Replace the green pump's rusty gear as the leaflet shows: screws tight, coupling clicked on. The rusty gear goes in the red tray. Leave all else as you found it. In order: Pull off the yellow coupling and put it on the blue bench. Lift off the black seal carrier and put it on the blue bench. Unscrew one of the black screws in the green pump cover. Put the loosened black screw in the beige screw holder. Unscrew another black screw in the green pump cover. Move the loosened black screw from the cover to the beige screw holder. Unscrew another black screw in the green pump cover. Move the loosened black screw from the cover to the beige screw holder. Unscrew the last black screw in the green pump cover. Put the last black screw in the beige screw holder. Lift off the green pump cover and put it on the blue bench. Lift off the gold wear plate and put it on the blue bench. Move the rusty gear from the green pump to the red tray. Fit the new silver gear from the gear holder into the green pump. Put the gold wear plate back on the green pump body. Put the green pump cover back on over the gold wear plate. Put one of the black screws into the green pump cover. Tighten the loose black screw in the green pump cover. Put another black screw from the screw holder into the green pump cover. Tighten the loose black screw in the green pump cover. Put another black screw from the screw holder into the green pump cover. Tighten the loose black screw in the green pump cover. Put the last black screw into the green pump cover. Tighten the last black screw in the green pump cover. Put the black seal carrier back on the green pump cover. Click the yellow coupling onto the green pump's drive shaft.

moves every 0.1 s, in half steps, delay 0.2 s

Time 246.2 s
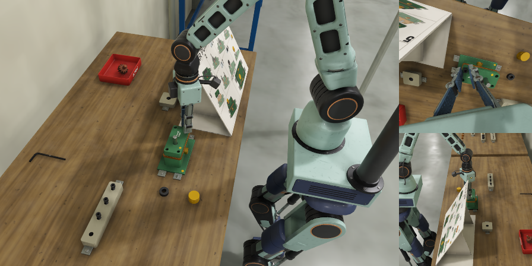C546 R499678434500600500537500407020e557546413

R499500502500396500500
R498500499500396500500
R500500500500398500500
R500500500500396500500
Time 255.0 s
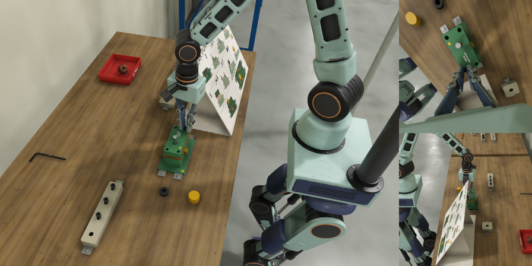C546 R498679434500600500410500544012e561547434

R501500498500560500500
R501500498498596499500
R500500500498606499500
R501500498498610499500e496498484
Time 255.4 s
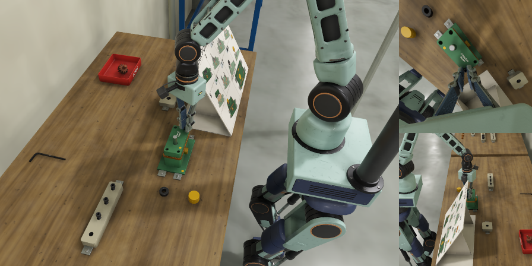C546 R498679434500600500443500582011e561546431

R501500498500610500500
R503500499500608500500
R503500499498608499500
R503500499498608499500
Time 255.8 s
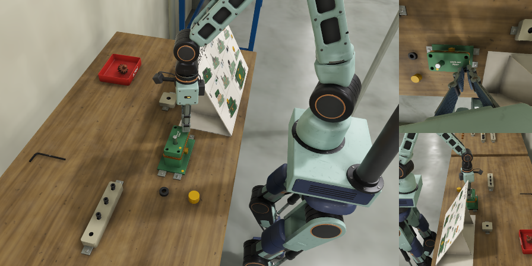C546 R498679434500600500512500599011e560546427

R501500498498610499500
R501500498500608500500
R501500498500610500500
R503500499498610499500
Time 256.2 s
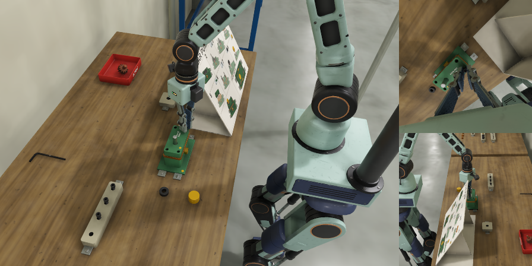C546 R498679434500600500582500558011e559546422

R503500499498608499500
R501500498500600500500
R501500498500576500500
R501500498500554500500
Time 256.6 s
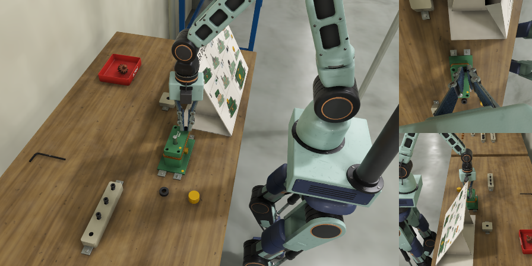C546 R498679434500600500598500481011e558546418

R501500498500548500500
R501500498500546500500
R501500498500548500500e500500500
R501500498500546500500
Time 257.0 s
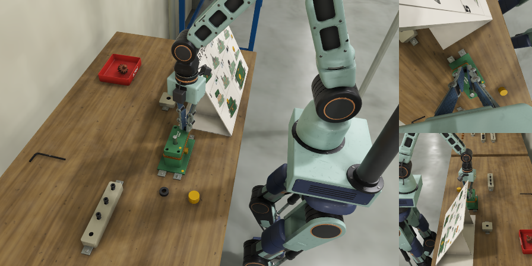C546 R498679434500600500581500441011e557546416

R501500498500546500500
R501502498500542500500
R500500500500488500500
hold
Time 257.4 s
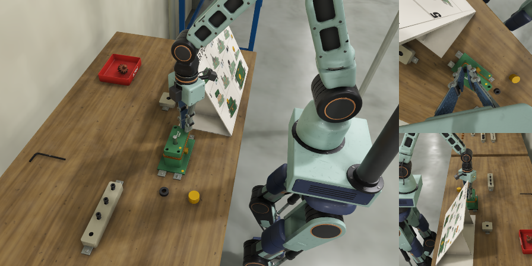C546 R498679434500600500561500421011e557546415

hold
hold
hold
R500500500500498500510
hold
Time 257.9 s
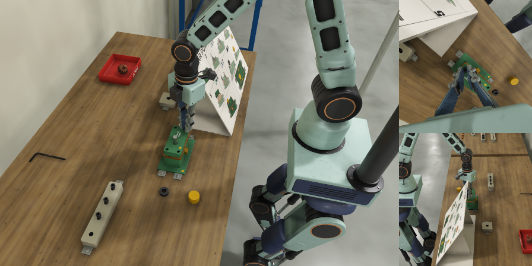C546 R498679434500600500570500428011e557546416

hold
hold
R500500500500488500500
R500500500500452500500
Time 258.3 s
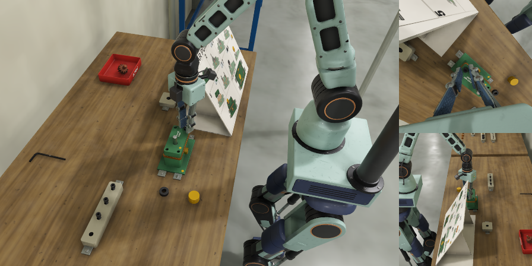C546 R498679434500600500571500429021e557546416

R500500500500420500500
R500498500500408500500
R500498500500404500500
R500500500500404500500
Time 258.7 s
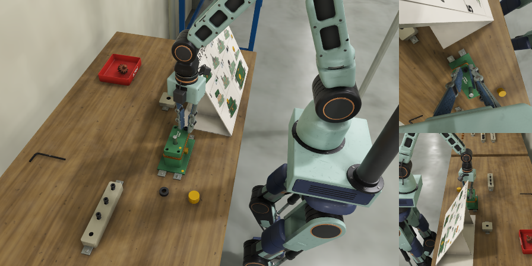C546 R498679434500600500596500473021e558545418

R500500500500406500500
R500500500501406498500
R500498500501406498500
R500500500500404500500
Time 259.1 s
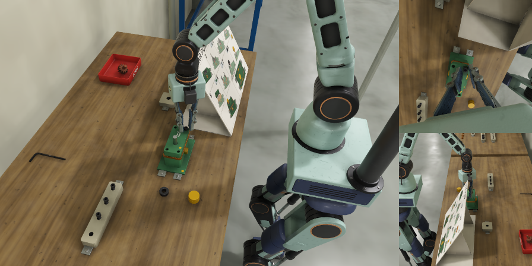C546 R498678434500600500586500551021e559545422

R500500500500404500500
R500500500500406500500
R500496500500418500500
R500488500500450500500
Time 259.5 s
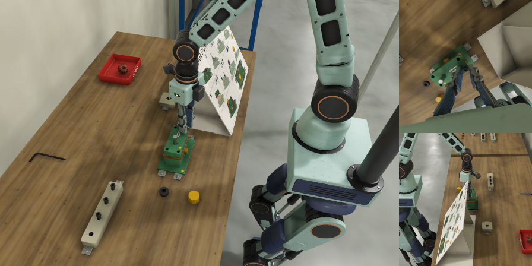C546 R498678434500600500531500595021e560546425

R494476494500476500500
R477456472500478500500
R461450448500468500500
R446470428500462500500
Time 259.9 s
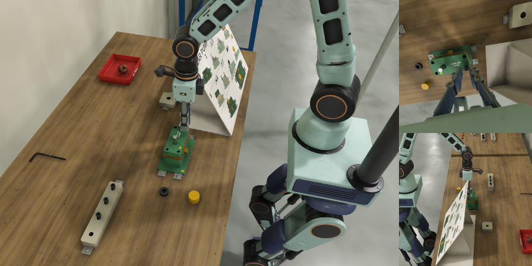C546 R496673431500600500510500600021e562544425

R435492414500462500500
R431500409500462500500e443526498
R433500413500462500500
R433500413500462500500
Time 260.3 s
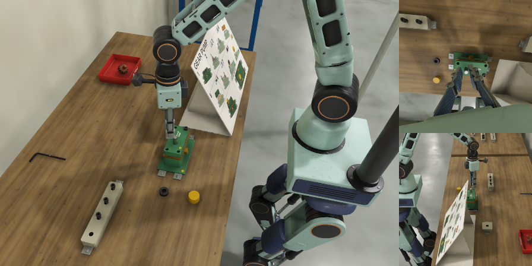C546 R481669411500600500477500597021e554548423

R434500411499462502500
R434500411499462502500
R433500413499462502500
R433502413499462502500
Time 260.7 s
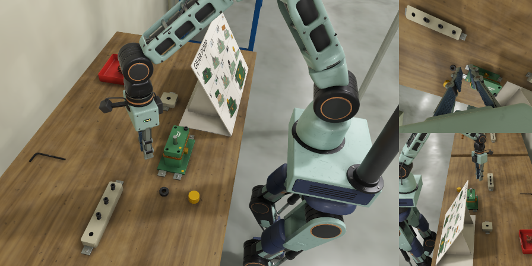C546 R466668392501600501449500586021e540556419

R433502413499462502500
R433504413499462502500
R435514414499462502500
R442536425499464502500
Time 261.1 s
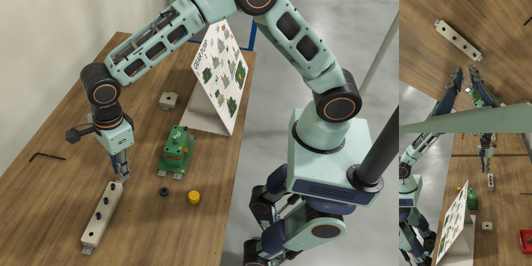C546 R451669373501600500426500568021e526568411

R451552438499466502500
R471558464501472503500
R489550484500480504500
R496526495498490503500
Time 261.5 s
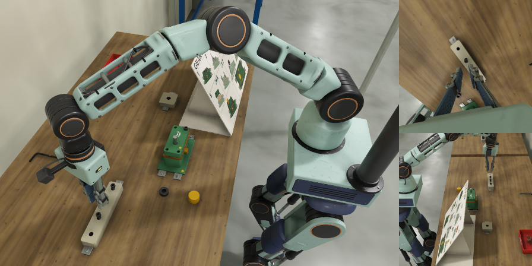C546 R443679362501600501413501550021e516584402

hold
R499500502
hold
hold
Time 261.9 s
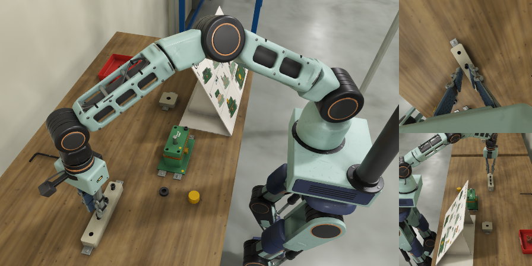C546 R442682361500600500411500546021e515585403

R501520503
R500538504500502500500
R498540503
R499526502
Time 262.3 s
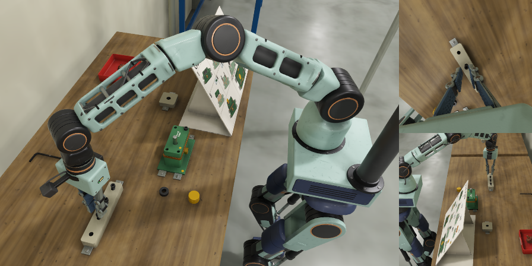C546 R442688362500600500412500547021e514587403

R499514502500500500500
hold
hold
hold
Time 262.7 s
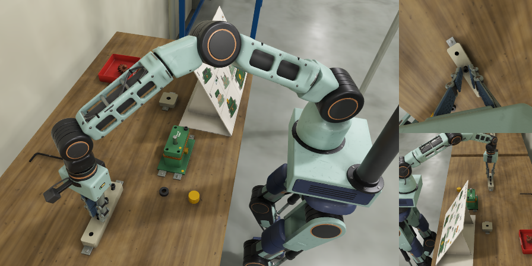C546 R442690362500600500412500547021e513588403

R500500500500500500479
R500500500
hold
hold
hold
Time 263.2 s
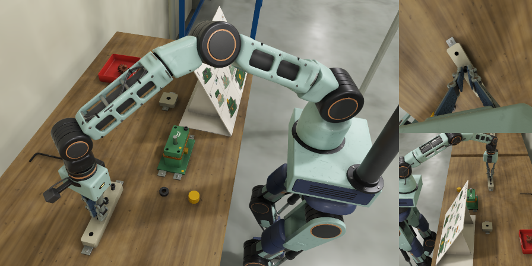C546 R442690362500600500412500547012e513588403

hold
R500488500500502500500
R500468500500504500500
R500452500500504500500
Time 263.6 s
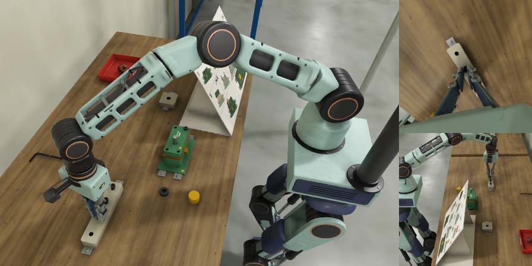C546 R442688362500600500412500548012e513588403

R502448501500504500500
R502436504500506500500
R510420511501508498500e520466514
R525416529501510498500
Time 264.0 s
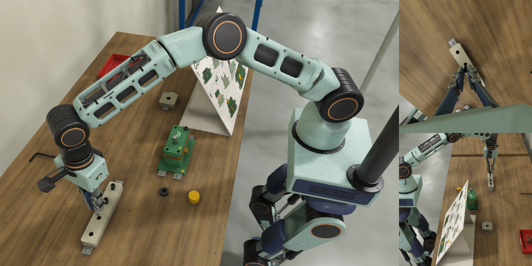C546 R442675363499600500414500551012e517582403

R543430552500512500500
R560454571498512499500
R570480582499512497500
R572496586501512498500
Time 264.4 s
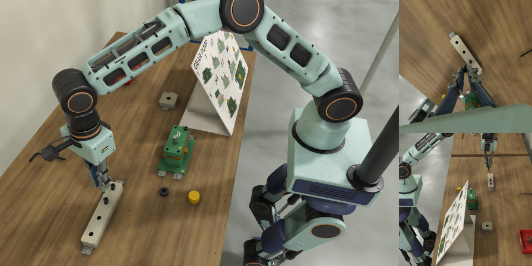C546 R453662375499600500419499559012e527568412

R572500586501510498500
R571500585501510498500
R571502585502512497500
R571506585500512496500
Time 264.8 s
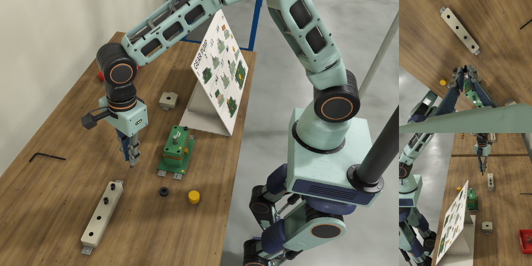C546 R469662394499600500424499565012e542555421

R569512583499510497500
R558522570501510498500
R541536548501508498500
R522534525501504498500
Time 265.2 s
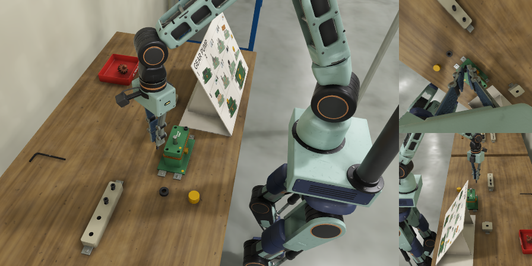C546 R482665409500600499429500571012e555548425

R507520509
hold
hold
R500500500
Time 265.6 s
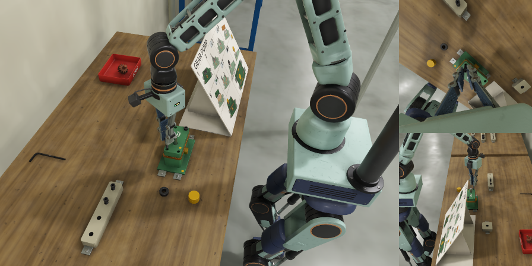C546 R485670412500600500431500572012e554548426

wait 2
R499502502
R501506503
R501510503
R499512502
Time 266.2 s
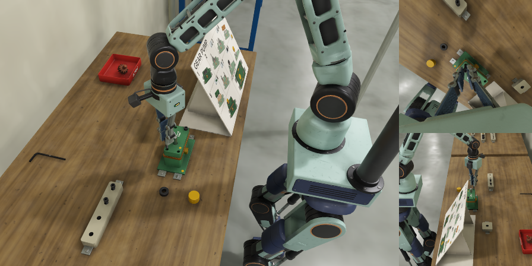C546 R485670413500600500431500572012e554548426

R500512500
R500510500
R500510500
R500512500
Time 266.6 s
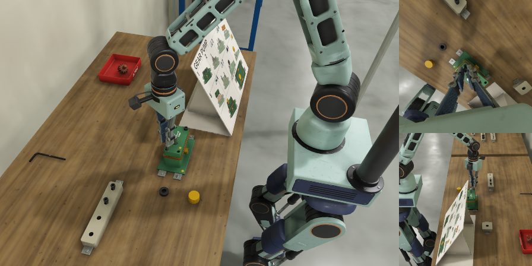C546 R485673413500600500431500572012e553549427

R501512498
R501510498
R500510500
R500512500
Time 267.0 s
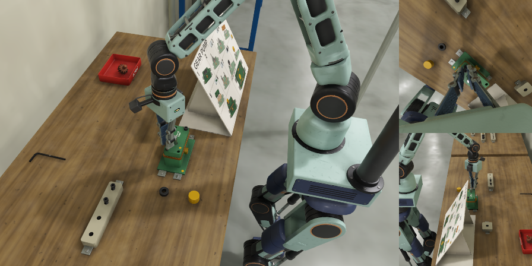C546 R485675413500600500431500572012e551550427

R500512500
R500510500
R500510500
R500508500
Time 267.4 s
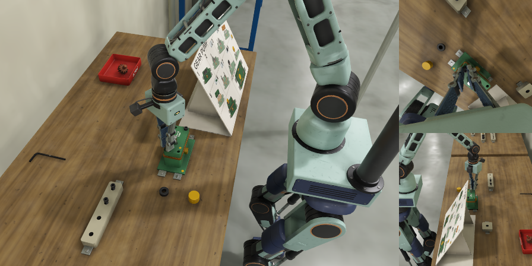C546 R485678413500600500431500572012e550551427

hold
hold
R503500499500542500500
R503500499500586500500
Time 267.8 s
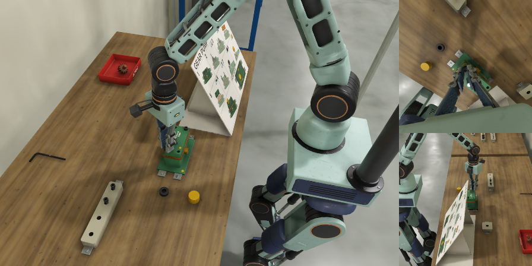C546 R485679413500600500431500572012e549551428

R502502501500600500500
R502502501500600500500
R502502501500598500500
R501502503500598500500e500498484
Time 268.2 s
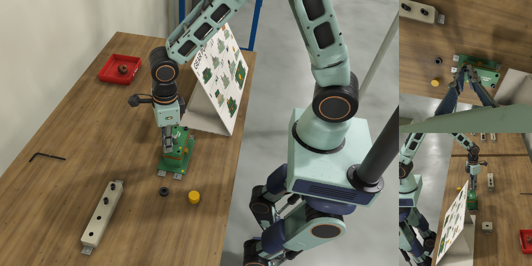C546 R485679412500600500503500600012e549550422

R501502503498600499500
R502502504498600499500
R502502504500598500500
R501502505500600500500
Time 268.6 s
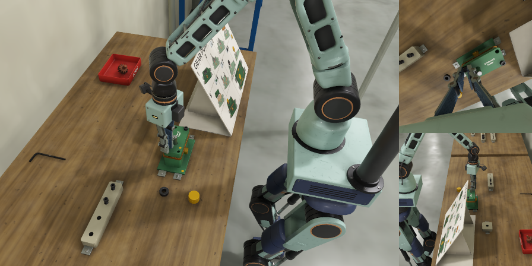C546 R485679412500600500563500577012e549550418

R503502507500600500500
R503502507500600500500
R503504507500600500500
R505504508501600498500
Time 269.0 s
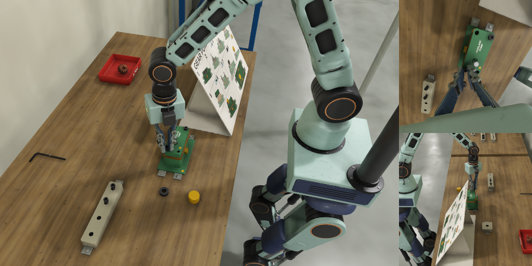C546 R484679412499600499600501504012e549549412

R505504508501600498500
R508504507501598498500
R508504507501600498500
R508504507499594497500
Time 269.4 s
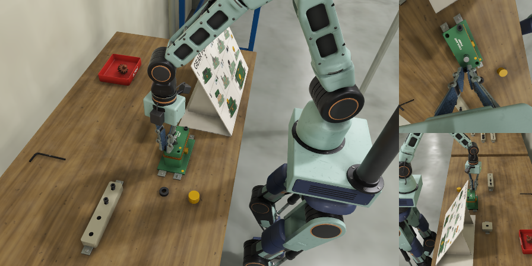C546 R484679412499600500575501434012e550549407

R508504507499558497500
R508504507502520497500
hold
hold
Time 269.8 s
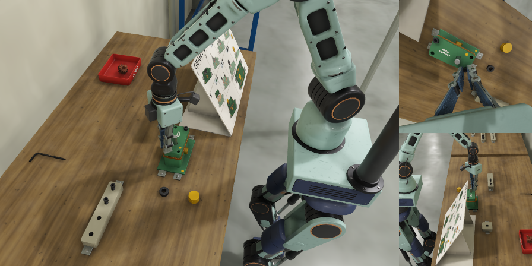C546 R484679412499600500548500412012e549550404

R502500501500500500500
hold
hold
hold
R500500500500500500500
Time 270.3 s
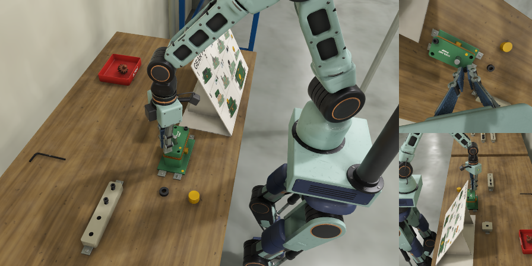C546 R484679412499600500547500412012e549550404

hold
hold
hold
R500500500500500500510
R500500500500500500508
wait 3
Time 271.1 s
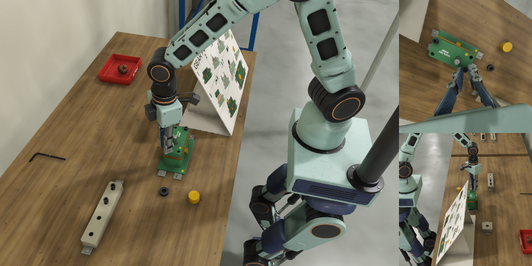C546 R484679412499600500547500412020e549550404

R502498501501490498500
R503494502502474497500
R503494502501448498500
R502498501500416500500
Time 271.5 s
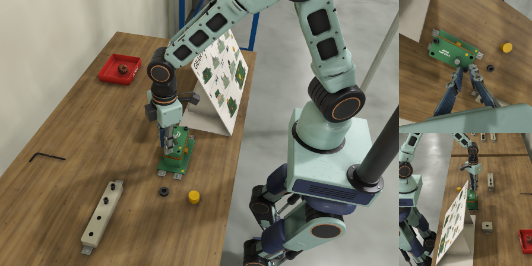C546 R484678412500600500555500417020e549550404

R502500501500398500500
R500500500500396500500
R498500499500394500500
R498500499500394500500
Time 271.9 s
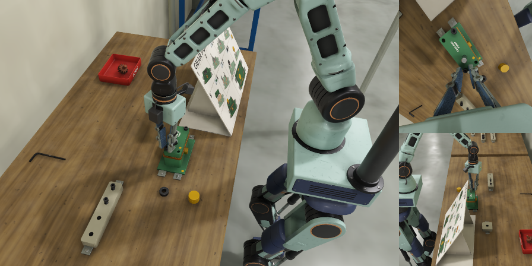C546 R485678412500600500596500472020e550549409

R500500500500394500500
R500500500500396500500
R500500500500396500500
R500500500500396500500
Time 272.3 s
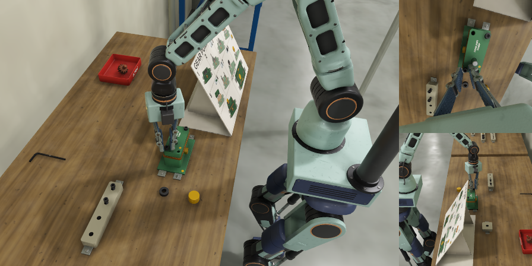C546 R485678412500600500591500542020e550549414

R500500500500394500500
R500500500502396501500
R500500500502394501500
R500500500501394498500
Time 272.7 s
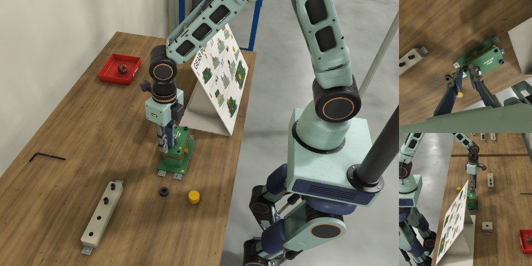C546 R484678412500600500533500595020e550549419

R500500500501394498500
R500500500500396500500e499506532
R501500498500394500500
R500500500500394500500
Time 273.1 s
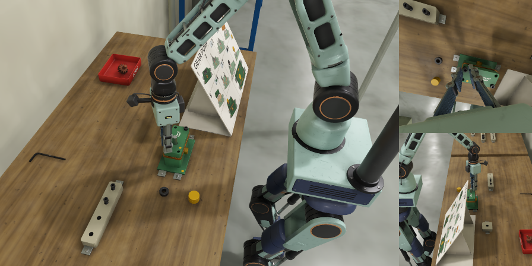C546 R484678412500600500446500584020e550550425

R500500500500394500500
R500500500500394500500
R500500500500396500500
R500500500502394501500
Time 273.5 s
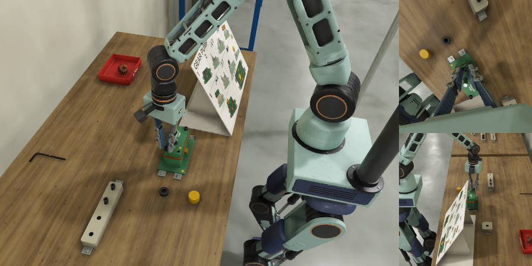C546 R485678412500600500402500518020e549552431

R500500500502396501500
R500500500500396500500
R500500500500394500500e496518545
R500500500500396500500
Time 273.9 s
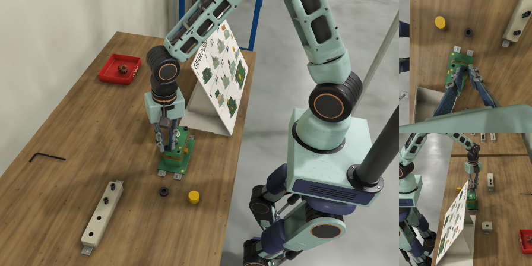C546 R485678412500600500414500450020e549554438

R500500500500422500500
R498500499500466500500
R501500498500492500500
R500500500
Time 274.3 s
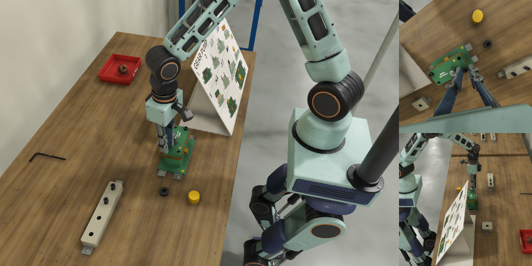C546 R484678412500600500462500407020e548557445

R500500500500502500480
hold
hold
hold
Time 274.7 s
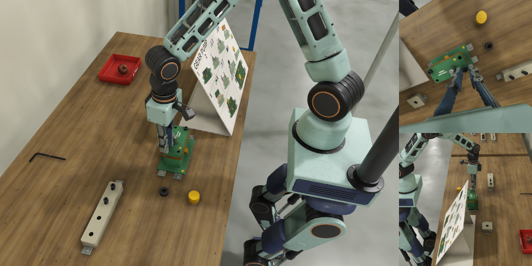C546 R485678413500600500462500408013e548557445

hold
hold
hold
R500500500500526500500
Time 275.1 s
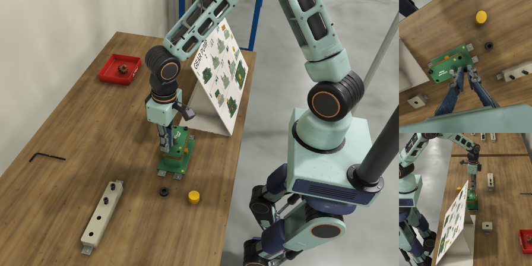C546 R485678413500600500462500408012e548557445

R500500500500568500500
R500500500500596500500
R500500500498604499500
R500500500498604499500
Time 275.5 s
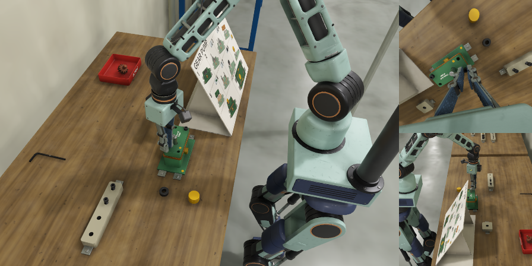C546 R484678412500600500426500432012e549555440

R500502500500602500500
R500500500500604500500
R502500501500602500500
R502502501500602500500
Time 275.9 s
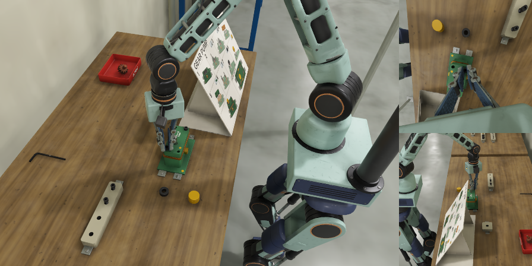C546 R484678412500600500400500506011e549552432

R502502501501604498500
R502502501499602497500
R502502501498602499500
R503502502500604500500
